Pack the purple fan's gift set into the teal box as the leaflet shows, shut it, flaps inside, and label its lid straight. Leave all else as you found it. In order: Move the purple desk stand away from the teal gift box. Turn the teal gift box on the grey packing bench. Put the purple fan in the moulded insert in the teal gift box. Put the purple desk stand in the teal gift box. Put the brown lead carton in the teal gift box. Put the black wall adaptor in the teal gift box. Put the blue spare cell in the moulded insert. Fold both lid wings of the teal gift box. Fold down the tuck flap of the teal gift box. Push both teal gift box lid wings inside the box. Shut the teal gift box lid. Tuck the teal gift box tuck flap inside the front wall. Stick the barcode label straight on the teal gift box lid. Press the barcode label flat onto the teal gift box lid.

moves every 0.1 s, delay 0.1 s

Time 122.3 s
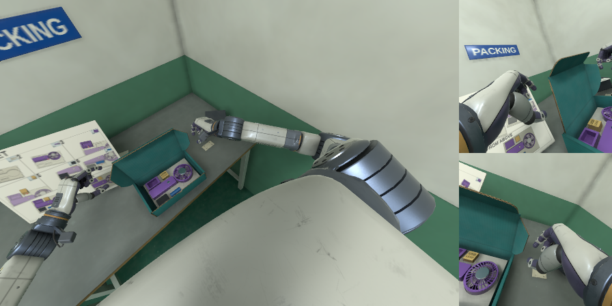C556 R460639359455589503448471580014t515527624i516568625m506543574r490541566l478539559e577608320 L381635311532559574512575435036t515488624i515418626m507456574r490460566l479461559e380606182

hold
hold
hold
hold
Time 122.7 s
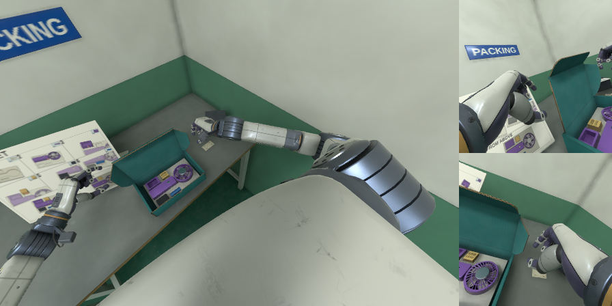C556 R460639359454589503448471580014t515527624i516568625m506543574r490541566l478539559e577608320 L381635311532559574512575435036t515488624i515418626m507456574r490460566l479461559e380606182

R496500500 L501500501
R492500500 L503500502
R486500500 L506500504
R483500500 L507500505
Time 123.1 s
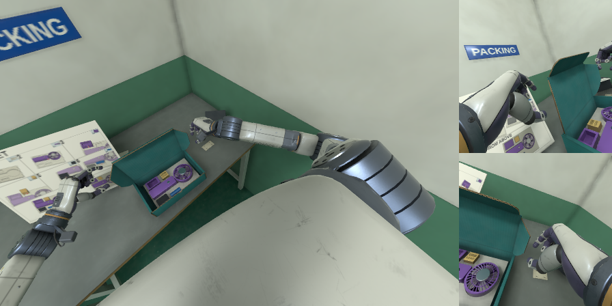C556 R458639359454589503448471580014t515527624i516568625m506543574r490541566l478539559e575609320 L382635311532559574512575435036t515488624i515418626m507456574r490460566l479461559e380606183

R483500497 L509500506
R486500494 L510500506
R491500490 L513500506
R495500487 L514500506
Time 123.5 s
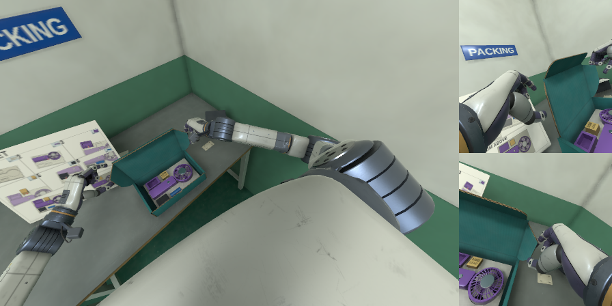C556 R453639358455589503448471580014t515527624i516568625m506543574r490541566l478539559e569613321 L385635313532559574512575435036t515488624i515418626m507456574r490460566l479461559e381607184

R497501486 L515501507500500501500
R497501487499500500500i499499501 L513500508
R496501488i499498501 L513500508
R495500489 L512500507501500500500t501500500
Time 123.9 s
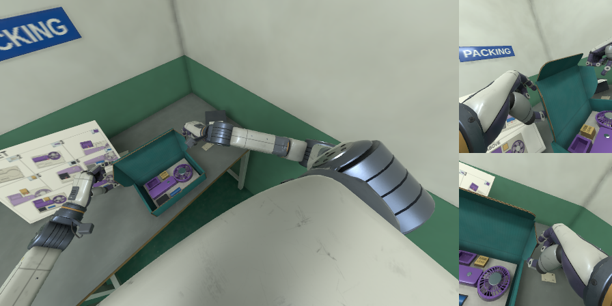C556 R451639353455589503448471580015t515527624i515569626m506543574r490541566l478539559e568615319 L391635316531559574511575435037t514489624i515418626m507456574r490460566l479461559e382609186

R496502489i500497500e497503498 L514501503502500500500
R500503489e500502498 L515502499503500501500
R505506489i501497499 L517504492504500503500
R508509488 L517505486505500505500t503498500
